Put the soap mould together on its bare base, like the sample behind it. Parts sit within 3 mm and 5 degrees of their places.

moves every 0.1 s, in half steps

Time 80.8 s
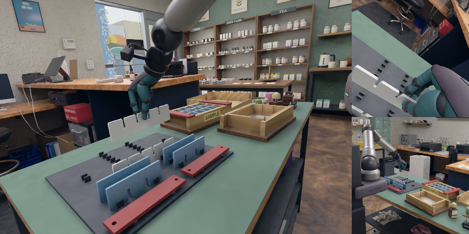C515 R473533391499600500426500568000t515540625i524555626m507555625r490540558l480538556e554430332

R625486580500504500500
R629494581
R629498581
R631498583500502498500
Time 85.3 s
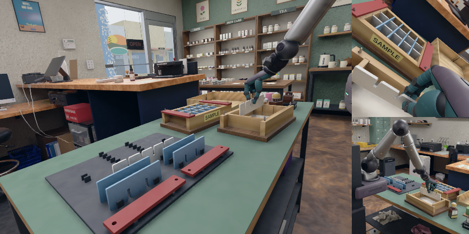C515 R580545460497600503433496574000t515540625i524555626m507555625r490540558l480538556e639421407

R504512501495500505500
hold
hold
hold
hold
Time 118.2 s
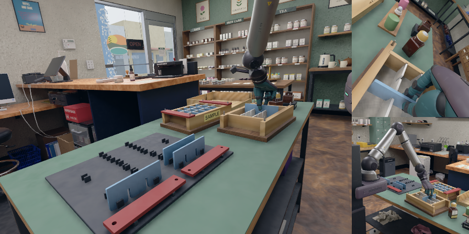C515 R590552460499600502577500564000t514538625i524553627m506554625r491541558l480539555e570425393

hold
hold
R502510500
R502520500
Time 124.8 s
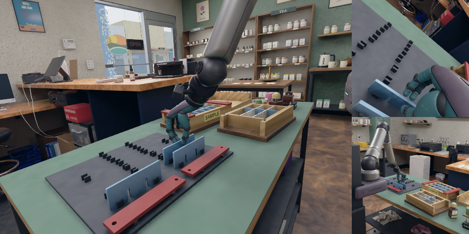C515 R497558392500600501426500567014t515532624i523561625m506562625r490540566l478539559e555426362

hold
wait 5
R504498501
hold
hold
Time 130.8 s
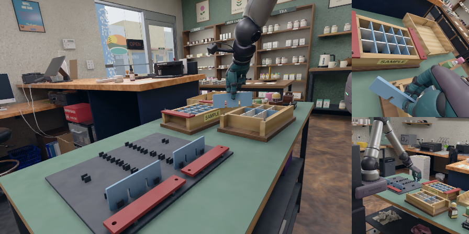C515 R552532433500600500506500600000t515540624i523555625m506555625r490541558l480539555e580407363

R612498583502552498500
R614498584500552500500
R612498583500552500500
R612498583500552500500e505514559
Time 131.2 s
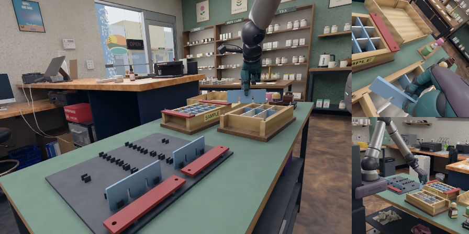C515 R570532446500600500534500594000t515540624i523555625m506555625r490541558l480539555e581408371

R612500583500552500500e503518560
R612502583500552500500
R609508580500552500500
R602518575500548498500
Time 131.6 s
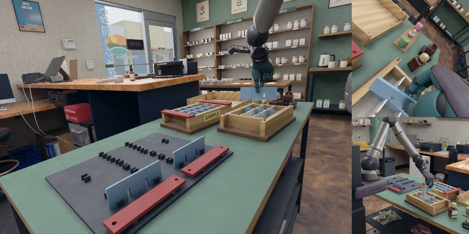C515 R587532459500600500559500580000t515540624i523555625m506555625r490541558l480539555e582411382

R579538557500536498500
R553552537502524498500
R529544519502512500500
R513526507
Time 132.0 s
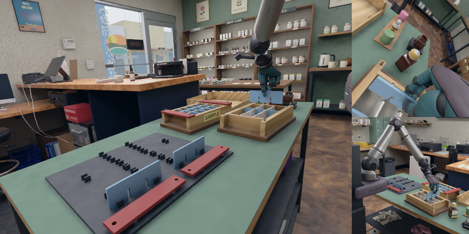C515 R597539467501600500572500569000t515540624i523555625m506555625r490541558l480539555e580418392

hold
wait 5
R500500498
hold
hold
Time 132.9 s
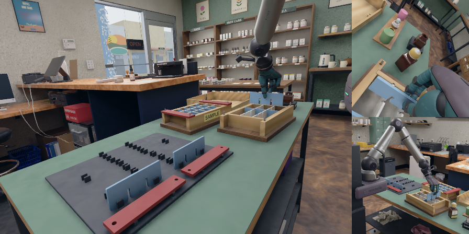C515 R598540467500600500572499569000t515540624i523555625m506555625r490541558l480539555e579419393

R500498498
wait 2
R501504496503500497500e477510493
R499510496507500495500
R499524496
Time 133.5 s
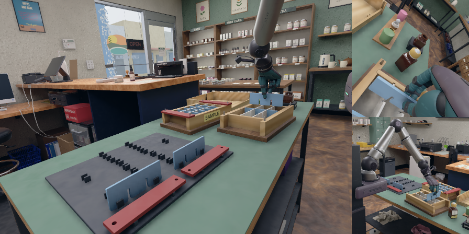C515 R597541467502600502572497569000t515540624i523555625m506555625r490541558l480539555e577420392

R498532498
R502538498
R502536498
R502532498
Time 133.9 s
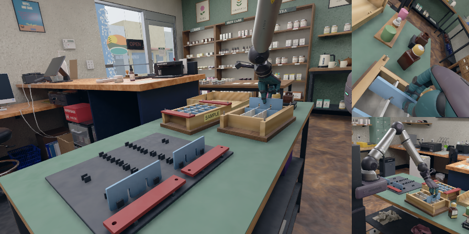C515 R597547467503600503572496569000t515540624i523555625m506555625r490541558l480539555e572424393

R500528498
R502526498
R500524498
R502516500
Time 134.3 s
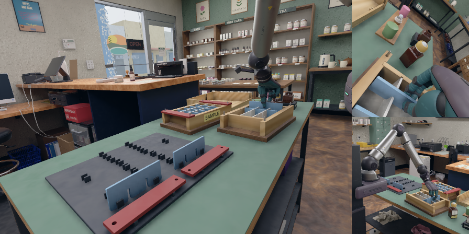C515 R597552467503600503572496569000t515540624i523555625m506555625r490541558l480539555e569428395

hold
hold
hold
hold
R502510498498500498500
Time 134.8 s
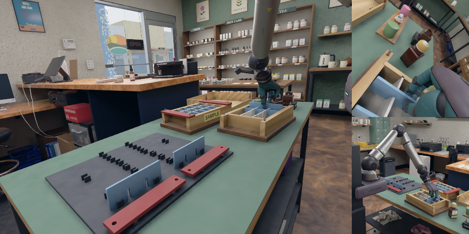C515 R597552467503600503572496569000t515540624i523555625m506555625r490541558l480539555e568429395

R502522500498502498500
R502528500
R502526500
hold
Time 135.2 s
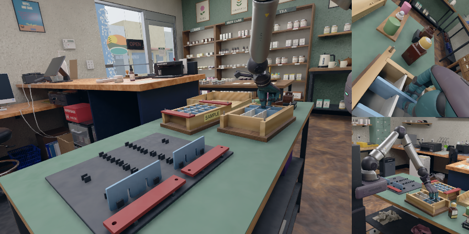C515 R597556467504600503573496568000t515540624i523555625m506555625r490541558l480539555e567432397

hold
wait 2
Rt501509497i499495498m500496498l500499501
Rt500503499i500498499m500499499l500500501
Rt500499500i500501500m500501500l500501500
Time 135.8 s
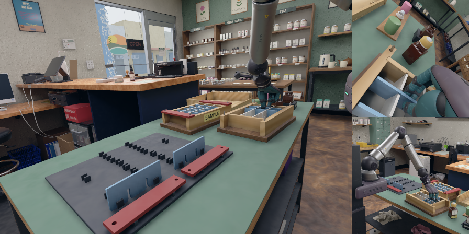C515 R598557467504600503573496568002t515539624i524556625m507556625r490541558l479538556e566433398

Rt500497500i500503500m500503500l500501500
Rt500495500i500505500m500505500
Rt500494500i500505500m500505500r500499504l500500502
Rt500496500i500503500m500503500
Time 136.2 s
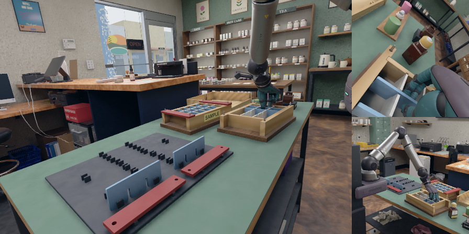C515 R598557467504600503573496568013t515533624i524561625m506561625r490540560l479539557e566433398

hold
Rr500500502l501500502
Rr500500502
hold
Rr500500502l500500501
Rr500500502
hold
Rr500500502
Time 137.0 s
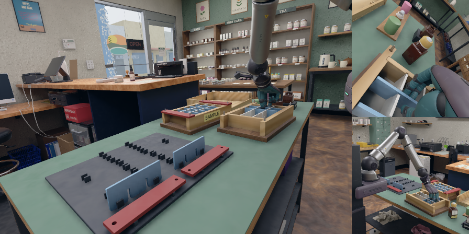C515 R597557467504600503573496568014t515533624i524561625m506561625r491540565l479539560e566433398

R500484498e504490493
R500458498e520468484
R492428490500496500500e535440465
R477404474500490500500e548420443
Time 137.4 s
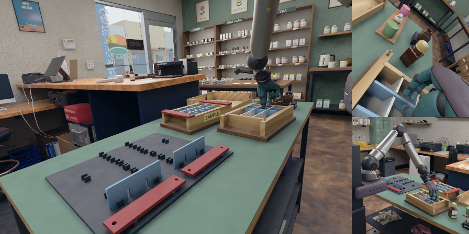C515 R597550467504600503572495569014t515533624i524561625m506561625r491540566l479539560e568429395

R454408450498482500500e538420423
R426434428498472500500
R408466409498464500500
R396488398500460502500
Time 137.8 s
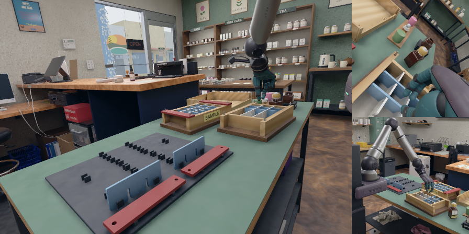C515 R585540456504600503561496579014t515533624i524561625m506561625r491540566l479539560e572418382

R395496396500460502500e482480408
R395498394500460502500e484484410
R395500394498460502500e489486415
R393500393498458502500
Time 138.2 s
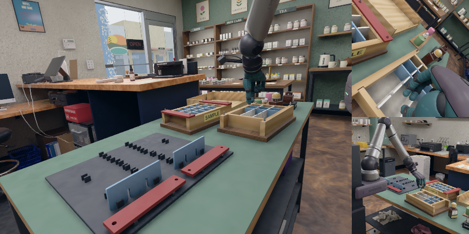C515 R568540439502600503542496591014t515533624i524561625m506561625r491540566l479539560e569415368

R393500393498458502500
R393500395498458502500
R395500396498458502500e504492439
R395500396498458500500
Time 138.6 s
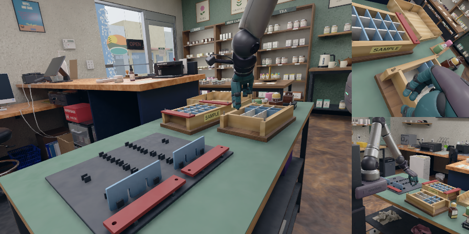C515 R550540423501600502520497598014t515533624i524561625m506561625r491540566l479539560e570413357

R395498396500460500500
R393498395500460502500
R393498395498460502500e499502459
R395500396498458502500
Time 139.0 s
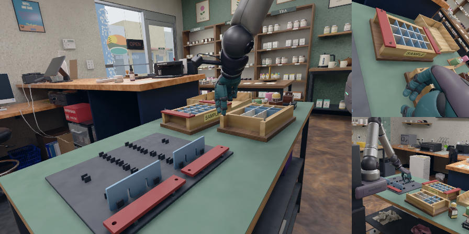C515 R533540406501600502498498600014t515533624i524561625m506561625r491540566l479539560e570412349

R395500394498458502500
R395498396498458502500
R395498396498458502500
R395498396498458502500e485514476
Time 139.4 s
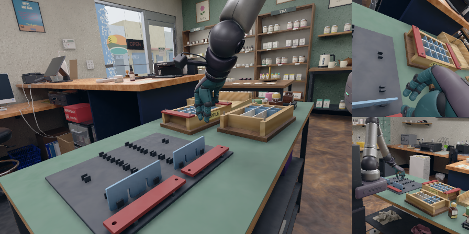C515 R515540390500600501475499597014t515533624i524561625m506561625r491540566l479539560e569414345

R395498396498458500500e481518475
R393498393500460500500
R393498395500460500500
R395498396498460502500
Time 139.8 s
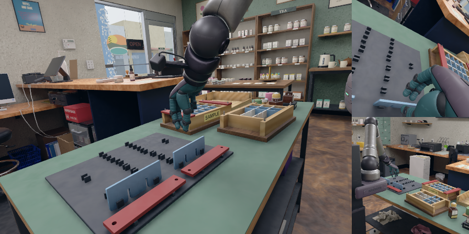C515 R498540373500600501454499589014t515533624i524561625m506561625r491540566l479539560e565417341

R395498396498458502500e470526489
R395498396498458502500e465530490
R396504398498460502500e460538489
R401516402498462502500e455546490
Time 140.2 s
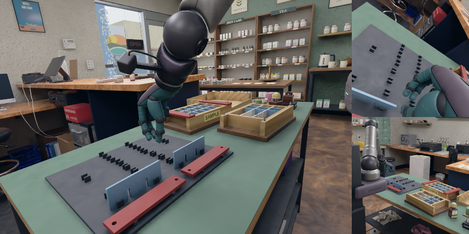C515 R480540357500600500436500576014t515533624i524561625m506561625r491540566l479539560e560421340

R418534420498468502500e452552487
R444554442500476502500e453556481
R468554468e461548481
R487540485e477532484
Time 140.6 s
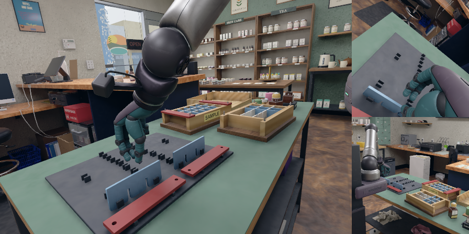C515 R471548348500600500426500568014t515533624i524561625m506561625r491540566l479539560e553429338

R497518495e490516491
Re495506497
R504498501500500500500
R504498501
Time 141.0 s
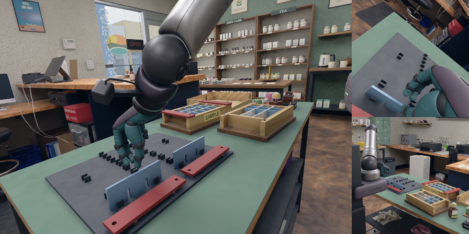C515 R471549347500600500426500567014t515533624i524561625m506561625r491540566l479539560e551431337

hold
R502502500
R503520503
R503542503
R505556503e478538479
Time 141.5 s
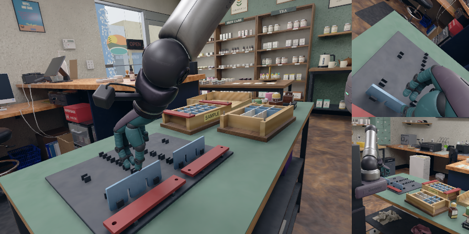C515 R471552348500600500426500567014t515533624i524561625m506561625r491540566l479539560e550433337

R504556501e479540477
R504538501e486530480
hold
R504508501
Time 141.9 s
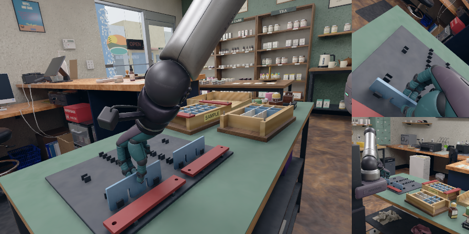C515 R471559348500600500426500567014t515533624i524561625m506561625r491540566l479539560e547437334

hold
hold
R502498500
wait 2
R504496501
hold
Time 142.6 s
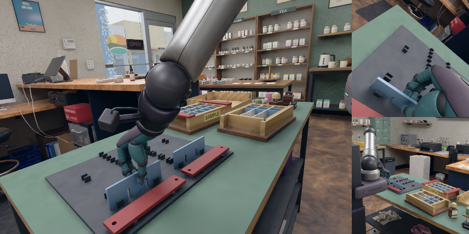C515 R471560348500600500426500567014t515533624i524561625m506561625r491540566l479539560e547438333

hold
hold
Rt500505500i500496500m500496500
hold
Rt500505500i500495500m500495500
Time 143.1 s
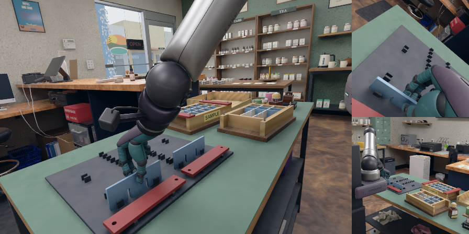C515 R471560348500600500426500567006t515537624i524558625m506558625r491540566l479539560e547438333

Rt500504500i500495500m500495500
Rt500504500i500495500m500495500
Rt500499500m500497500
Rt501505498i499498499m500499499r500500499
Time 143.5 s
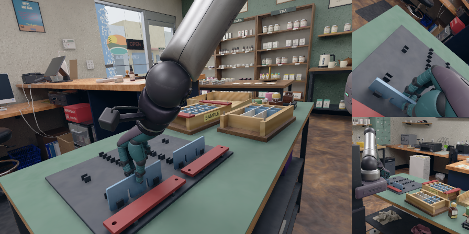C515 R471560348500600500426500567003t515537625i524554626m507554626r491540566l479539560e548438333

Rt501511496i499497498m499497498r500500497l500500498
Rt502515494i499496497m499496497l501500497
Rt501513495r500500497
Rt501512496i499494498m500494497r500500497l501501497
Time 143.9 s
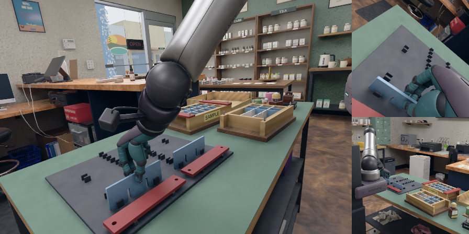C515 R471560348500600500426500567001t515540624i524555625m506555625r491540563l479539557e547438333

hold
Ri498493498r499500497l500500498
Rr499500497l500500498
hold
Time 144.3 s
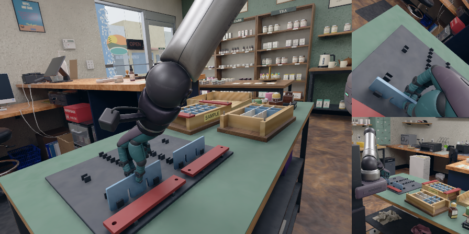C515 R471560348500600500426500567001t515539624i523555625m507555625r490540559l479539554e547438333

Rl501499501
Rl501500502
Rl501500502
Rl501500502
hold
Rl501499501
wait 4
R502478500
R502454500
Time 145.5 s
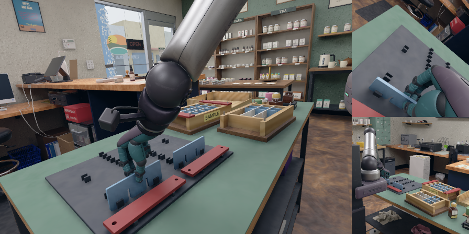C515 R471559348500600500426500567001t515539624i523555625m507555625r490540559l479538556e548437333

R502416500
R505388503e544432539
R514370511500506500500e557422540
R531370528500512500500e565420538
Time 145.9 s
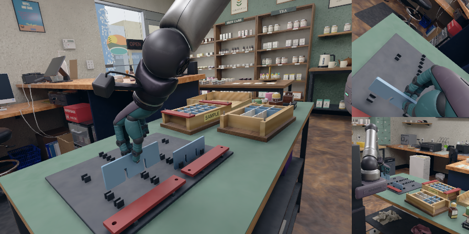C515 R471544349500600500427500568000t515539624i523555625m507555625r490540559l479538556e554428339

R558402552498526500500e565430529
R583438578498536500500e559444522
R601472595500546500500
R610488603500550498500
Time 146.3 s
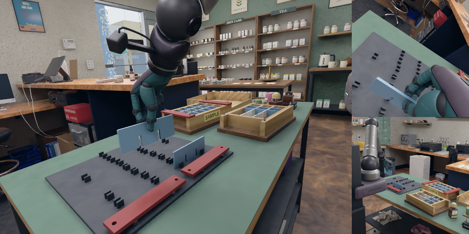C515 R482532359500600500439500579000t515539624i523555625m507555625r490540559l479538556e564417343

R613496606500552498500
R615498606500552500500e534474514
R615498608500552500500e532476513
R615498606500552500500e530478513
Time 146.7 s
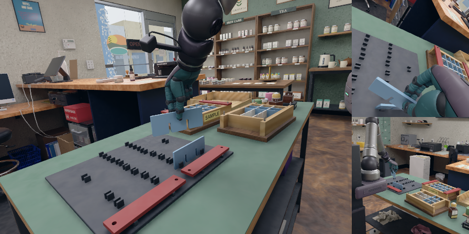C515 R499532375500600499464500593000t515539624i523555625m507555625r490540559l479538556e570413345

R615498606500552498500
R615498606500552498500
R613498606500552498500
R613498606500552500500
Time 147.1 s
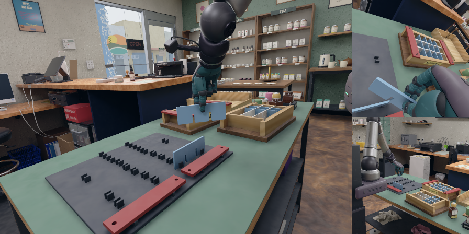C515 R517532392500600499491501600000t515539624i523555625m507555625r490540559l479538556e574410349

R613498606500552500500e513492525
R615498606500552500500
R615500606500552498500
R615500606500552498500
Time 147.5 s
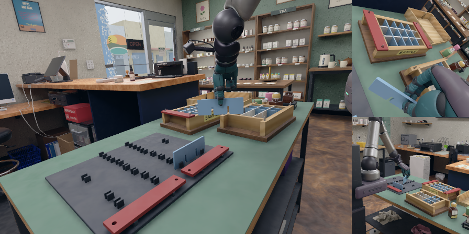C515 R535532409500600499520501598000t515539624i523555625m507555625r490540559l479538556e576408354

R615500606500552498500
R613498606502552500500e499506541
R615498606502552500500e496508544
R614498604500552500500e493512550
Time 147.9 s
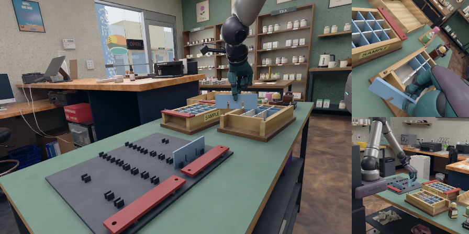C515 R553532426500600500547500588000t515539624i523555625m507555625r490540559l479538556e577409360

R612506604500550498500
R605516598500548498500
R583536576500538500500
R558552550500526500500
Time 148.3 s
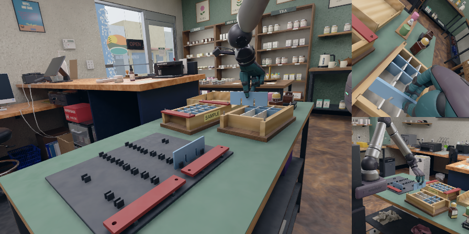C515 R569534441500600499568500573000t515539624i523555625m507555625r490540559l479538556e574412370

R531546526
R514528511
hold
hold
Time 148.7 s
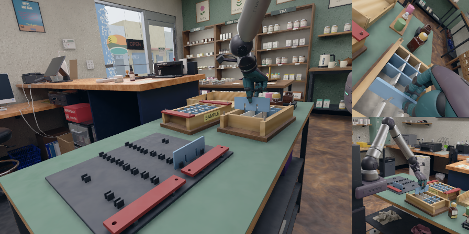C515 R573540444500600499572500569000t515539624i523555625m507555625r490540559l479538556e571416375

R502500498
hold
R502502498502500498500
R503508497507502497500
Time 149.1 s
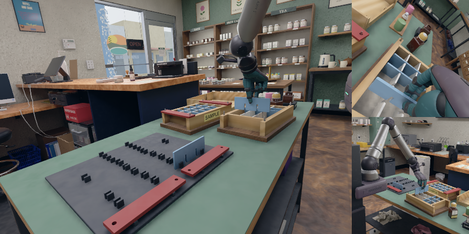C515 R573540444501600500572500569000t515539624i523555625m507555625r490540559l479538556e570416375

R503518497507504497500
R503530497
R502538498e465530502
R504538499
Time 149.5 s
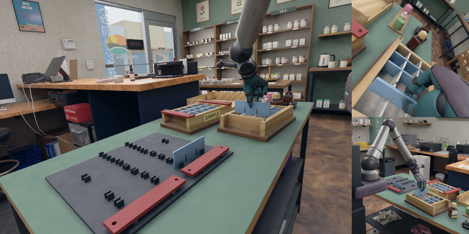C515 R573545444502600502573497568000t515539624i523555625m507555625r490540559l479538556e566419375

R502536498
R502530498
R502528498
R502526500
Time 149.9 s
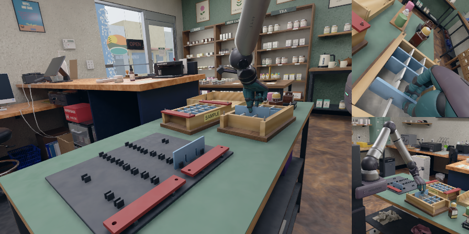C515 R573550444502600502574497568000t515539624i523555625m507555625r490540559l479538556e562424376

R502520500
R502514500
hold
hold
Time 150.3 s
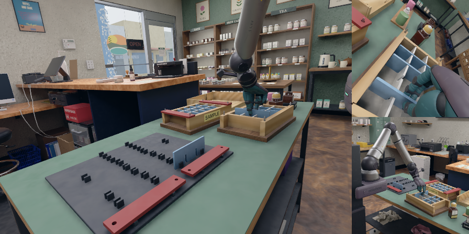C515 R573552444502600502574497568000t515539624i523555625m507555625r490540559l479538556e560426377

hold
R502498498
R502500498
R502510500
R502520500500498500500
R502526502
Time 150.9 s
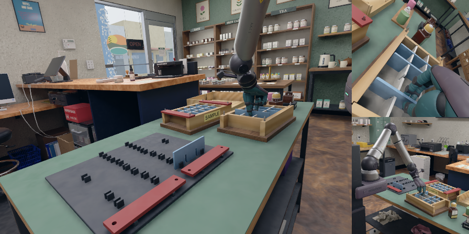C515 R573554444502600502573497568000t515539624i523555625m507555625r490540559l479538556e559427377

R504524501
R502516500
hold
hold
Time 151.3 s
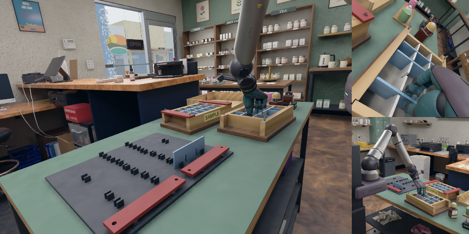C515 R573557444502600502573497568000t515539624i523555625m507555625r490540559l479538556e557429378

R502500500
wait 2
Rt501506498i499497499m500497499l500500501
Rt500501500i500501500m500499500l500500501
Rt500498500i500502500m500502500l501500500
Rt500496500i500504500m500504500l501500500
Rt500496500i500504500m500505500
